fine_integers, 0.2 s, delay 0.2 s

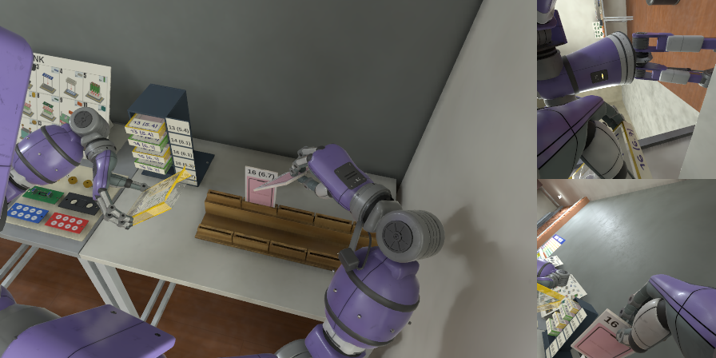R 473 -270 391, 42 58 -70, 32 63 71, 0, tips 16 39 124, 24 54 125, 7 54 125, -10 42 56. L 405 78 188, 9 -86 -51, 99 12 -2, 90, tips 14 9 124, 21 -95 125, 4 -96 126, -13 -97 122. Base. Camera 24 -382 857, 64 25 -72, 40 -91 5
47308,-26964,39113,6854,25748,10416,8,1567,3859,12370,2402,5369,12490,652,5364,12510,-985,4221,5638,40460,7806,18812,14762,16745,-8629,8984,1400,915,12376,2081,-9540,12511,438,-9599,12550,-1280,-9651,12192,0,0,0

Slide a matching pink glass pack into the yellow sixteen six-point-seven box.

42656,-18672,42436,154,27328,12463,0,1656,4763,12068,2279,4870,12297,603,4870,12286,-980,4139,5686,40464,7817,18816,14755,16740,-8634,7511,1500,-3185,12576,2015,-6661,12413,432,-7929,12439,-1201,-9044,12276,25,-13,-3
